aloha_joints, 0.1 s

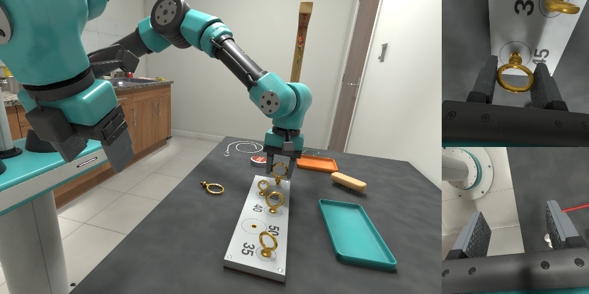R joints -5 22 114 4 45 -88, 520 -226 198, 0 39 -92, 100 0 0, 72. L joints -11 60 70 -22 57 109, 771 142 63, -1 -2 -100, -100 8 1, 44. Camera 773 -498 331, -24 91 -33, 96 28 6
[-0.185, 1.043, 1.216, -0.389, 0.992, 1.908, 0.47, -0.083, 0.376, 1.982, 0.076, 0.784, -1.536, 0.77]

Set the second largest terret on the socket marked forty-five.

[-0.186, 1.046, 1.218, -0.390, 0.986, 1.911, 0.36, -0.083, 0.376, 1.981, 0.076, 0.784, -1.536, 0.77]
